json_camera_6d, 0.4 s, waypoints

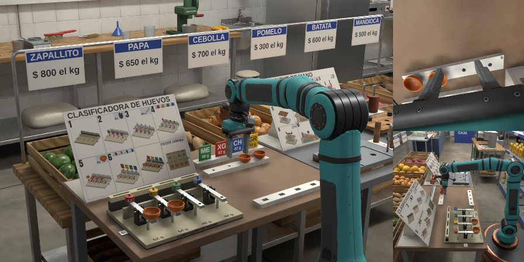R 145 74 1910, -1 95 32, -83 17 -53, 62. Camera 767, 0 -95 -32
{"arm": {"position": [0.145, 0.074, 1.910], "rotation": [0.558, 0.271, -0.784, -0.830, 0.171, -0.531], "gripper": 0.062}}

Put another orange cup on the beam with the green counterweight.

{"arm": {"position": [0.178, 0.068, 1.976], "rotation": [0.559, 0.273, -0.783, -0.829, 0.179, -0.529], "gripper": 0.062}}
